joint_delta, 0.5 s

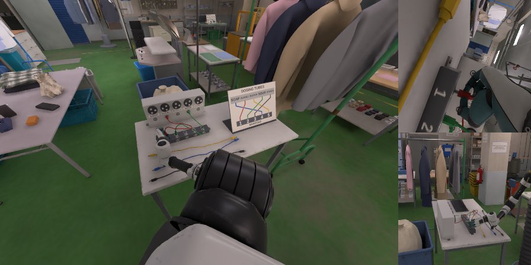R joints 4 26 72 -51 -41 13, 464 -570 881, 1 -92 -39, 100 1 0, 2, tips 17 34 106, 18 57 109, 7 45 62, -10 43 55, -22 42 50. Torso joints 408. Base. Head -67 45. Camera 26 -79 1514, 27 -65 -71, -92 -39 1

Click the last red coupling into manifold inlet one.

R498499494488502515498t504524485i505478484m500500500r500500501l501500500 B500500500
